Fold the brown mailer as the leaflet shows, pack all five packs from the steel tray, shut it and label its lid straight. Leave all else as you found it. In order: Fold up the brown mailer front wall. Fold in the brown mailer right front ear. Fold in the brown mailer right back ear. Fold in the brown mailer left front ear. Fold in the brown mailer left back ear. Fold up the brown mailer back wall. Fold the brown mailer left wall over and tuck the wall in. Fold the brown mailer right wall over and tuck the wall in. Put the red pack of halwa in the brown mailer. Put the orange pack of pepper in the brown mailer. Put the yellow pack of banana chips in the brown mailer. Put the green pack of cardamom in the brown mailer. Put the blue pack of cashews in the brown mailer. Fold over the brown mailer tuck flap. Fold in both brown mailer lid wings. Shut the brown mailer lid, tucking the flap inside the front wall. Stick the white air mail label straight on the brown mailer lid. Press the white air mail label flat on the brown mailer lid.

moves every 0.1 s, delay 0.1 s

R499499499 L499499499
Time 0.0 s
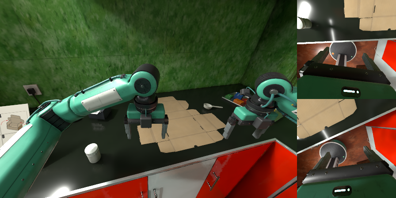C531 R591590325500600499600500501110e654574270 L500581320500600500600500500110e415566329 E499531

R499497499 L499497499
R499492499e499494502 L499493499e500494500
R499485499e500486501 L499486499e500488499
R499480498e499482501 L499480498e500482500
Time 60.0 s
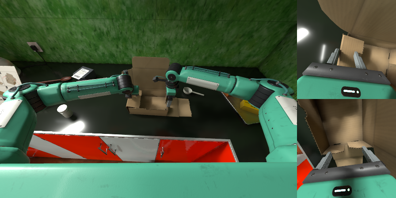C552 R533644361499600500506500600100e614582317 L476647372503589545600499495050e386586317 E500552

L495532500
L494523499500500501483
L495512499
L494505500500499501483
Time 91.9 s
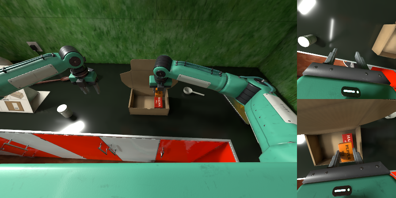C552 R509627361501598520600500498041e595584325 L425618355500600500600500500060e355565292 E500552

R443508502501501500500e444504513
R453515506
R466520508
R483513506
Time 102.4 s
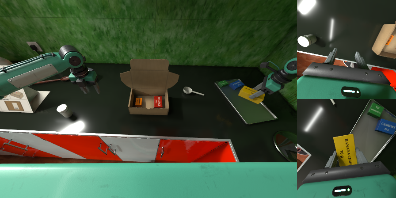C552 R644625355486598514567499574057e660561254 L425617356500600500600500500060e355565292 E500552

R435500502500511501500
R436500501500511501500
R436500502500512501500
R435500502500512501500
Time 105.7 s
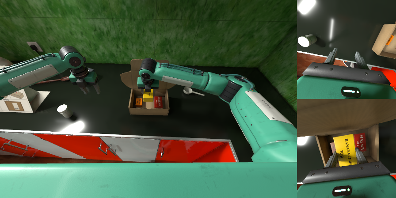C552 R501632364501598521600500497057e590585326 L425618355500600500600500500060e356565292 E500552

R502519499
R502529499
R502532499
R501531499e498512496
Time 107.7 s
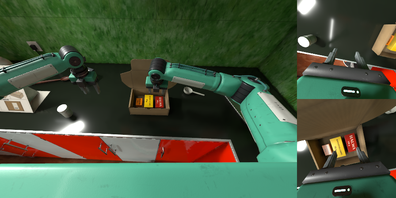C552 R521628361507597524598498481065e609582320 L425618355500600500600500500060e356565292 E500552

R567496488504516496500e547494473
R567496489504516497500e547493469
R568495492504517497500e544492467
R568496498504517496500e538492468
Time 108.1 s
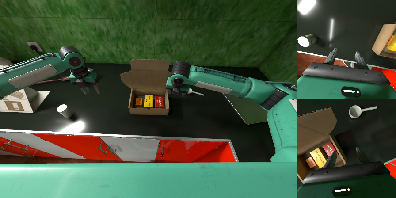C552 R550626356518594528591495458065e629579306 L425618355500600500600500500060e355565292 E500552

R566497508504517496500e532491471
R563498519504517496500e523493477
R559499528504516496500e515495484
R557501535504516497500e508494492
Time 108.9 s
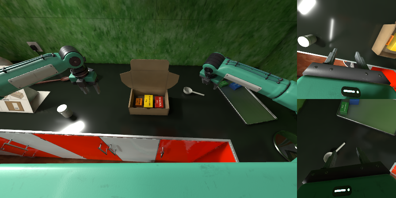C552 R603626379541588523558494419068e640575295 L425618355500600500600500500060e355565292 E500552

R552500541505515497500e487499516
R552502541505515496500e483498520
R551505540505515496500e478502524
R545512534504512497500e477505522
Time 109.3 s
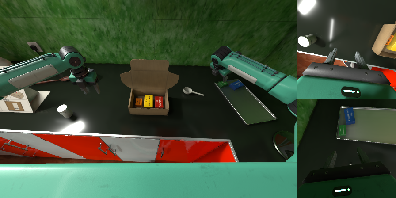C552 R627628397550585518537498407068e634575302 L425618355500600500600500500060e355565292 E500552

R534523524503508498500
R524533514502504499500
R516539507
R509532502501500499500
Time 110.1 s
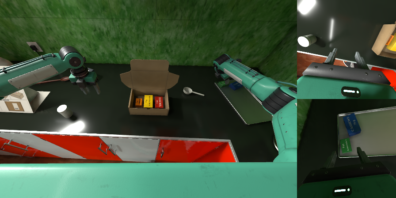C552 R643646407554583515526500403068e626582307 L425618355500600500600500500060e355565292 E500552

hold
hold
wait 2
R506508500500498500500
R512518503500497500500
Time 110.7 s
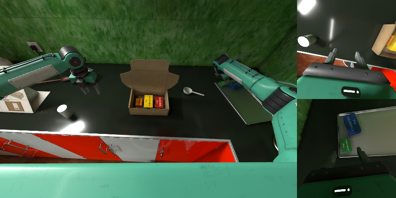C552 R644648407554583515527500404068e626583308 L425618355500600500600500500060e355565292 E500552

R515522504500497500500
R514521503500496500500
R512515502
R507510501501499500497
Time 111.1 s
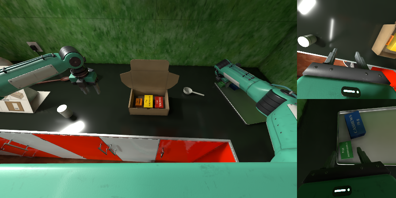C552 R650657409553583517532499405068e622586309 L425618355500600500600500500060e355565292 E500552

R503504500
R501500498500500500497
hold
R500499499500500500497
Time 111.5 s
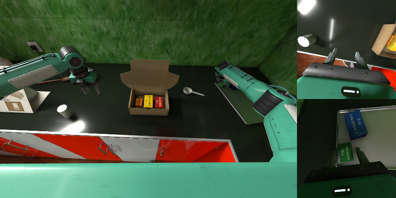C552 R651659409553583518532500405062e621587309 L425618355500600500600500500060e355565292 E500552

hold
R499498499501500500497
hold
R500499498500500500497
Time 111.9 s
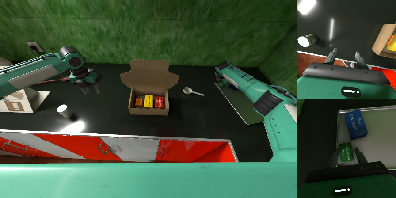C552 R651658409553583518532501405056e622587309 L425618355500600500600500500060e355565292 E500552

hold
R500499499500500500497
hold
R500498499500500500497
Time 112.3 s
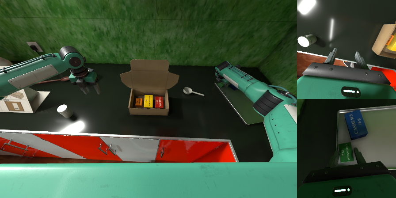C552 R651659409553583518532500405050e621587309 L425618355500600500600500500060e355565292 E500552

hold
R499499498500500500497
R499499498
R500499498500500500497
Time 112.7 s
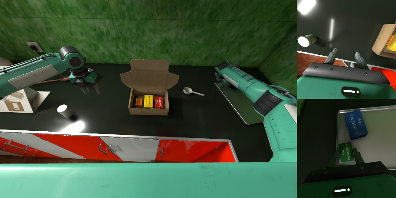C552 R651659409553583518532500405044e621587309 L425618355500600500600500500060e355565292 E500552

hold
R500498499500500500497
hold
R500496499
R500484499e502491503
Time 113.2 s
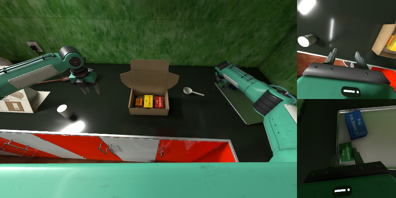C552 R651658409553583518532500405041e621587309 L425618355500600500600500500060e355565292 E500552

R499470498
R495461494500498500500
R489457491500495500500
R484453488500493500500
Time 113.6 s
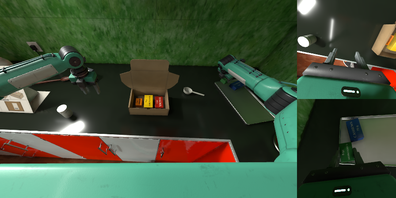C552 R649643408552583520536500407041e630580305 L425618355500600500600500500060e355565292 E500552

R479452484500491500500e523481483
R470460478500489500500e523482480
R461469472500488500500
R453482467500488500500
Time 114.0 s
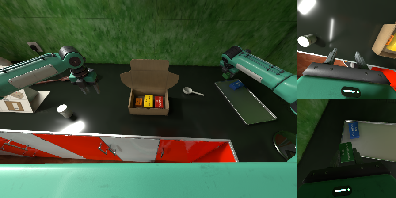C552 R636625399549583529550500413041e640572295 L425618355500600500600500500060e355565292 E500552

R448494464500488500500
R447500463499488500500
R447501463499489500500e505500493
R446501463499489500500
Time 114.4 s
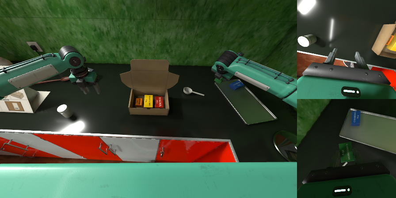C552 R612624383543582537565500424041e645572288 L425618355500600500600500500060e355565292 E500552

R447501462499488500500
R447502462500488501500
R447502463500489501500
R444502464499488500500e490505513
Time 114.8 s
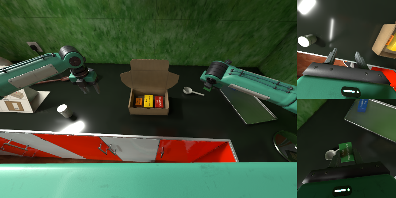C552 R589624367536583544577500437041e645575288 L425618356500600500600500500060e355565292 E500552

R443501467499488500500
R441501473500488500500
R438503480500488500500
R436502490500488500500e464512536
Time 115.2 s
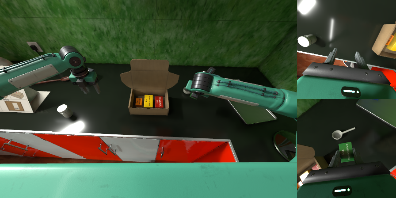C552 R563625356527582550588500452041e636579298 L425618356500600500600500500060e355565292 E500552

R436502498499488500500e459507538
R436501504499488500500
R436501507500488500500
R437501507500488501500e452507529
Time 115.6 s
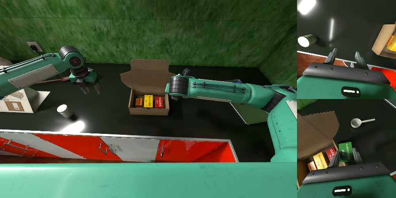C552 R535626357518583553595499469041e617583314 L425618355500600500600500500060e355565292 E500552

R437501507500488501500e452504526
R437501508500488500500e451503523
R438501508501488500500e451502519
R440503508501489501500e453502515
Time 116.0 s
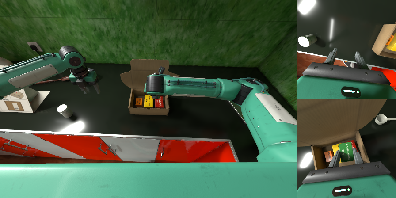C552 R507627362508583555599499486041e595585325 L425618355500600500600500500060e356565292 E500552

R444506509500491501500e454502512
R454512511500494501500
R466517511
R483512506
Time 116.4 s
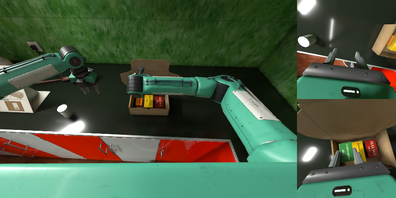C552 R486633367503583556600500495041e577587329 L425618355500600500600500500060e356565292 E500552

R496503501501499500500
hold
hold
hold
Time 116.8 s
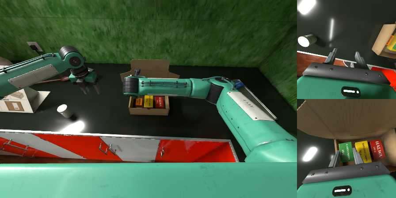C552 R484634367503583556600499496041e576588329 L425618355500600500600500500060e356565292 E500552

hold
R502499500
R503499500
R503499499
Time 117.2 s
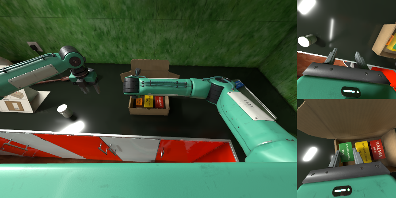C552 R485634367503583556600500496041e576588329 L425618355500600500600500500060e356565292 E500552

hold
hold
hold
R501512496
R501525494
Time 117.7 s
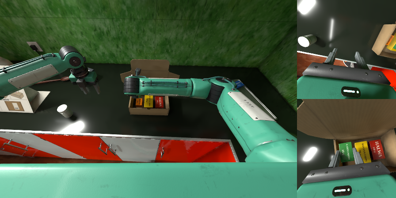C552 R485634367502583556600500496041e576589328 L425618355500600500600500500060e356565292 E500552

R501532496e498514495
R501531499e498513495
R501526499e498512495
R501517499500500500508
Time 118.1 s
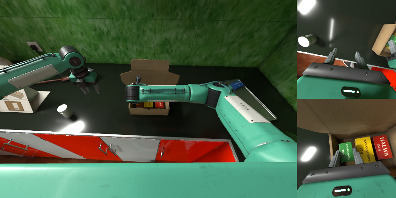C552 R485648366503583556600499496041e576595326 L425618355500600500600500500060e356565292 E500552

R502508499
R502498498
R504476498500500501500
R506455499e507479508
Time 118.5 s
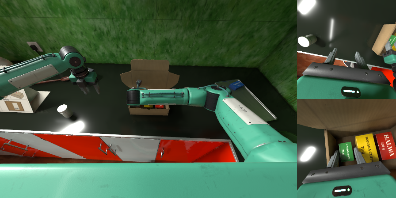C552 R485650366503583556600499496049e577595326 L425618355500600500600500500060e356565292 E500552

R513450498500502500500e511475508
R523455496500504500500e517478505
R542471493500507500500
R559488490500510500500
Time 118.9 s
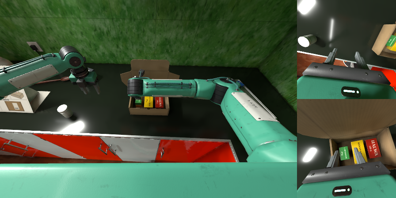C552 R493630365504583556600500492049e587586327 L425618355501600500600499500060e356565292 E500552

R567495489500511500500e552499484
R568496489500511500500e552496481
R568496489500512500500e551496477
R567496489499512499500e550495474
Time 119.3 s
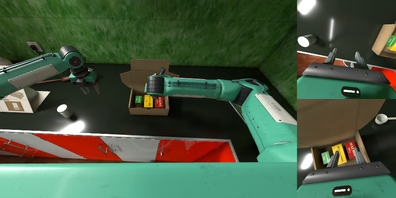C552 R521627360513583555597501476049e609584318 L425618355500600500600500500060e355565292 E500552

R568496489499512499500e550494470
R568497489500512500500e548491467
R568496493500512500500e547489464
R568496498500512500500e543488462
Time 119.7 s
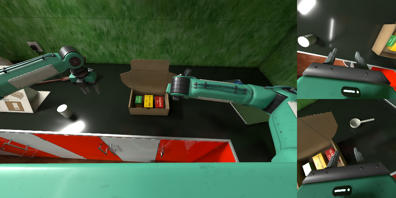C552 R551626356523583551591500459049e631580303 L425618355500600500600500500060e355565292 E500552

R567498505500512500500e537487463
R566498512500512499503e530487467
R563499520500512499500e522490473
R561500525500512500507e516491479
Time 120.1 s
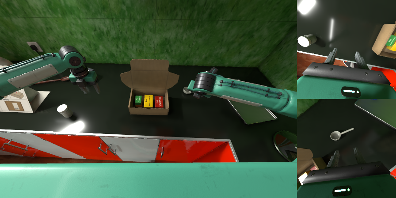C552 R580625359532583546582500443052e645575288 L425618356500600500600500500060e355565292 E500552

R560500528500512500500e511493485
R559500529500511500507e507494490
R559500529500511500500e505496493
R560500529501511500507e502496498
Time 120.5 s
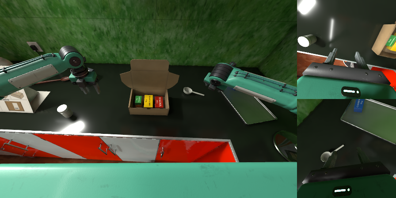C552 R607626372539583539571500429066e649572282 L425618356500600500600500500060e355565292 E500552

R559500529501511500500
R558499529501511499506
R558500529500511499500
R558501529500511500503
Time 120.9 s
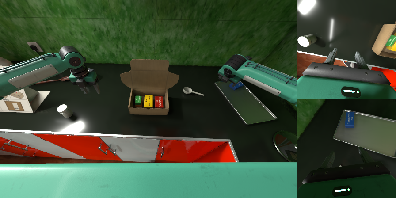C552 R634626385546583532557500418079e648572284 L425618356500600500600500500060e355565292 E500552

R558503529501511500500e487501520
R555508528501510499500e483502525
R543518522500507499500
R530529515500504500500
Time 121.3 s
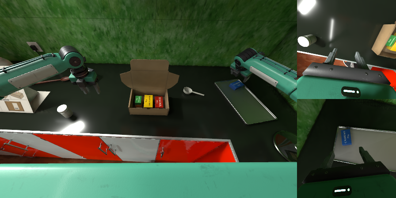C552 R659630397550583524543500410082e642573293 L425618355500600500600500500060e355565292 E500552

R519536510501502499500
R511537506
R504524502
R499507500
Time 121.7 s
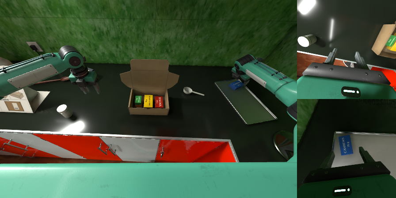C552 R668643401551583522540500409082e637578297 L425618355500600500600500500060e355565292 E500552

hold
hold
hold
hold
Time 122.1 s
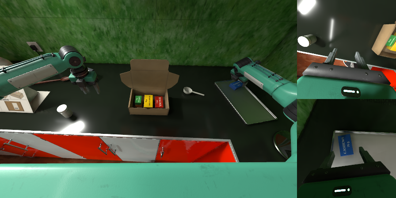C552 R668645401551583523541500409082e637579297 L425618355500600500600500500060e355565292 E500552

R498499499
R497499499
hold
hold
hold
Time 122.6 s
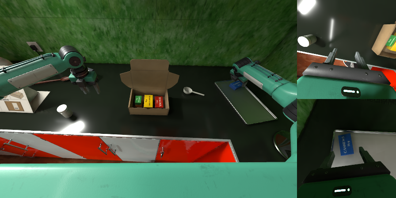C552 R667646401551583523541500409082e637579297 L425618355500600500600500500060e355565292 E500552

R506508502
R512518505
R513522507500499500500
R512520506
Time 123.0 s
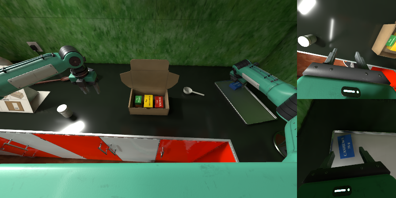C552 R671652404551583523541500409082e632583301 L425618355500600500600500500060e355565292 E500552

R510515503
R507510501500500500497
R503504500
R500500499501500500497
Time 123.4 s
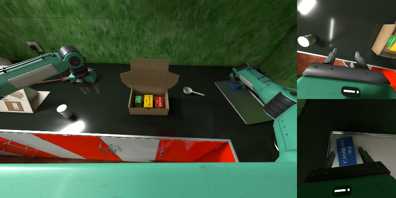C552 R675658405551583523542500409079e627585305 L425618355500600500600500500060e355565292 E500552

hold
R500498499500500500497
R499498499
R498498499500500500497
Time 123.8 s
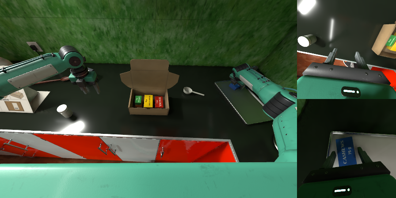C552 R675658405551583523542500409073e627585305 L425618355500600500600500500060e355565292 E500552

hold
R500499498500500500497
hold
R499498499500500500497
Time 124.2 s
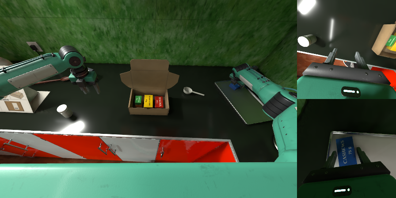C552 R675658405551583523542500409067e627585305 L425618355500600500600500500060e355565292 E500552

hold
R499498498500500500497
hold
R500499498501500500497
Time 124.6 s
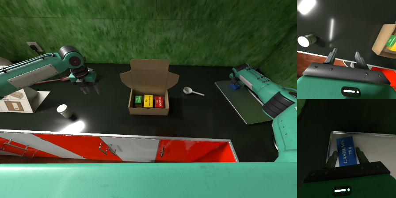C552 R675658405551583523542500409061e627585305 L425618355500600500600500500060e355565292 E500552

hold
R499498499500500500497
R499498499
R499498499500500500497
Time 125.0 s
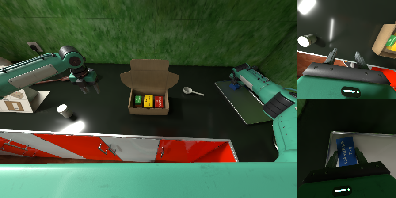C552 R675658405551583523542500409055e627585305 L425618355500600500600500500060e355565292 E500552

hold
R499496498
R499484498
R499470498e510484496
R495460495500498500500
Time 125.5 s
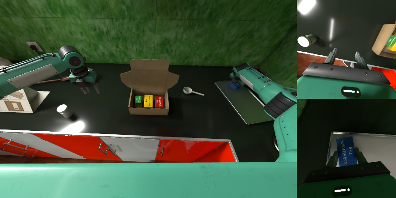C552 R675654405551583523542500409054e630582303 L425618355500600500600500500060e355565292 E500552

R489456492500495499500
R482454490500492500500
R476454487500490500500
R467460482500489500500
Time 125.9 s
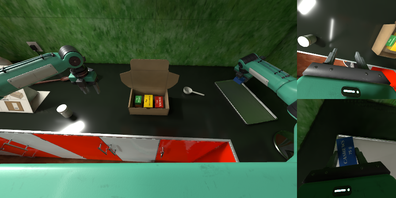C552 R669634402549583528550500413054e642573292 L425617355500600500600500500060e355565292 E500552

R457469478500489500500e519486475
R449482474500488500500
R445493472500488500500
R443499471499489500500
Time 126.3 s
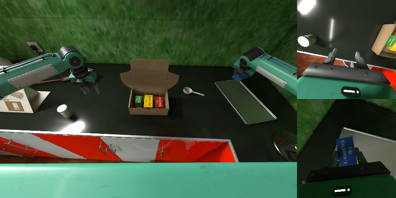C552 R649624393543582537564500423054e650570281 L425618355500600500600500500060e355565292 E500552

R442501471499489500500
R443501471500488500500e504500492
R443500471500488501500e502499496
R442500470499489501500e500501500
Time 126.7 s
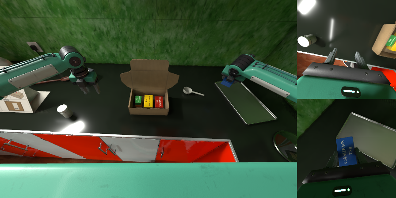C552 R624624380536582544577500436054e652569276 L425618355500600500600500500060e355565292 E500552

R442501471499488500500e497503505
R442501471500488500500
R442501471500489500500
R442501471500489500500
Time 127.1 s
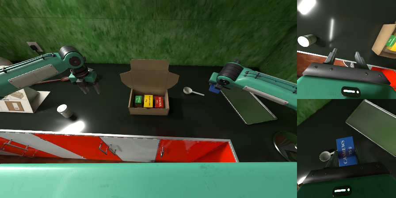C552 R599624368528583549587500450054e651571278 L425618356500600500600500500060e355565292 E500552

R441500473500488500500
R441501477499488500500e483509526
R439502483499488500500e478510532
R437501492500488500500e472512537
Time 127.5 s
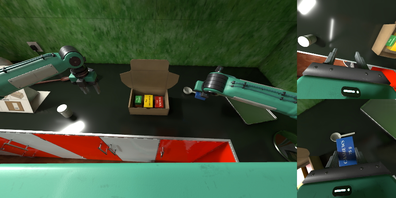C552 R573625358519583553594499466054e644576289 L425618356500600500600500500060e355565292 E500552

R437502499500488500500e466514539
R438503506500488501500e462513538
R439503511500489500500e460511537
R442504513500490500500e458510534
